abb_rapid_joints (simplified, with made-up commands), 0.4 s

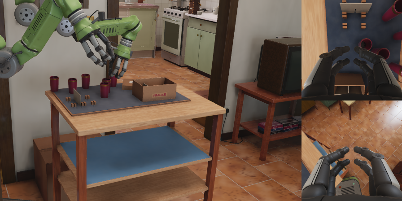R joints -3 -13 43 117 45 -139 153, 512 -208 333, 62 -11 -78, -20 -98 -2, 10, tips 18 -13 147, 18 13 146, -18 13 146, -18 -13 146. L joints 17 1 62 35 74 -159 -7, 466 300 139, -29 -16 -94, -50 87 0, 10, tips 18 13 147, 18 -13 147, -18 -13 146, -18 13 147. Torso joints 817. Base. Camera 725 -1422 618, -4 94 -33, 100 6 6
T_ROB_R: MoveAbsJ [-3.2,-12.9,43.3,116.8,45.1,-139.5,153.1], v10, fine, tool0;
T_ROB_R: g_MoveTo 9.7;
T_ROB_R: Set_thumb [18.4,-13.2,146.8];
T_ROB_R: Set_index [18.4,12.6,146.4];
T_ROB_R: Set_middle [-18.4,13.1,146.5];
T_ROB_R: Set_ring [-18.4,-13.1,146.5];
T_ROB_L: MoveAbsJ [17.4,1.2,61.8,35.1,74.4,-159.2,-6.5], v10, fine, tool0;
T_ROB_L: g_MoveTo 9.7;
T_ROB_L: Set_thumb [18.3,13.0,147.0];
T_ROB_L: Set_index [18.4,-12.7,146.7];
T_ROB_L: Set_middle [-18.4,-12.6,146.3];
T_ROB_L: Set_ring [-18.4,12.6,146.7];
Set_torso [816.7];
Set_base [0.0,0.0,0.0];

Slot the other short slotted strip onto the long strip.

T_ROB_R: MoveAbsJ [-3.2,-12.9,43.2,116.8,45.1,-139.4,153.0], v10, fine, tool0;
T_ROB_R: g_MoveTo 10.0;
T_ROB_R: Set_thumb [18.4,-13.2,146.2];
T_ROB_R: Set_index [18.4,12.9,146.5];
T_ROB_R: Set_middle [-18.4,13.0,147.0];
T_ROB_R: Set_ring [-18.4,-13.0,147.0];
T_ROB_L: MoveAbsJ [7.3,-23.5,78.3,44.7,69.0,-165.6,-33.9], v300, fine, tool0;
T_ROB_L: g_MoveTo 9.6;
T_ROB_L: Set_thumb [18.3,12.6,146.5];
T_ROB_L: Set_index [18.4,-12.7,146.8];
T_ROB_L: Set_middle [-18.4,-12.5,146.4];
T_ROB_L: Set_ring [-18.4,12.4,146.4];
Set_base [0.2,0.1,0.0];
